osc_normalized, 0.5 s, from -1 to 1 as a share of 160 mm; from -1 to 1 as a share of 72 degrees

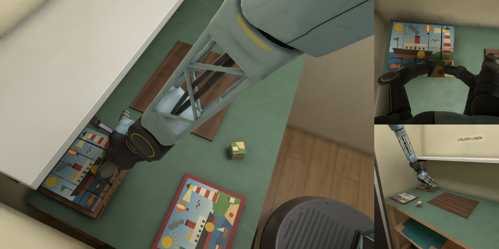R 820 305 97, 57 9 -82, 18 -98 2, 32, tips 0 -29 158, 30 115 165, 0 26 160, -30 111 168. Camera 482 459 738, 29 -45 -84, -83 -56 1

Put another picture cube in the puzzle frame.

[0.026, -0.008, -0.073, 0.000, 0.000, 0.000, 0.62, 0.000, 0.000, 0.000, 0.000, 0.000, 0.000, 0.000, 0.000, 0.000, 0.000, 0.000, 0.000]
